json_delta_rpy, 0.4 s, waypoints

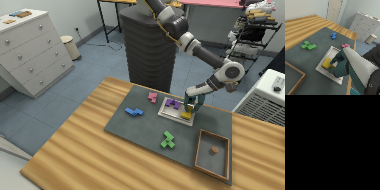R 522 -305 64, 17 -31 -93, -87 -49 1, 3, tips 15 34 124, 16 58 126, 7 45 63, -10 43 56, -22 42 51. Base. Camera 632 -685 569, -49 43 -76, 69 73 -4

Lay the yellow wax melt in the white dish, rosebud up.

{"arm": {"position": {"x": -0.3, "y": -1.0, "z": -6.7}, "grip": 0.00, "thumb": {"thumb_x": 0.9, "thumb_y": 10.4, "thumb_z": -3.0}, "index": {"index_x": 1.4, "index_y": -10.0, "index_z": -3.2}, "middle": {"middle_x": 0.0, "middle_y": 0.0, "middle_z": -0.2}, "ring": {"ring_x": -0.1, "ring_y": 0.3, "ring_z": -0.2}, "little": {"little_x": 0.6, "little_y": -0.7, "little_z": 0.1}}}
